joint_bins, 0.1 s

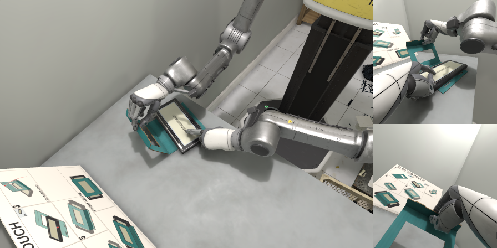R joints 10 12 -9 96 -26 -25 48, 721 -284 124, 73 6 -68, 68 -15 72, 0, tips 18 45 131, 18 57 133, 7 49 68, -11 47 60. L joints 40 21 -69 91 39 -27 45, 554 -147 7, -21 -54 -82, -77 60 -20, 0, tips 27 -85 102, 31 -117 132, 6 -44 69, -11 -41 64. Torso joints 773. Base. Camera 848 131 725, -33 -42 -84, -68 72 -10

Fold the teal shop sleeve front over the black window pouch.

122 129 126 138 127 124 128 1 128 128 127 128 128 128 128 128 128 128 128 128 128 128 128 128 128 128 128 0 128 128 128 128 128 128 128 128 128 128 128 128 127 128 128 128
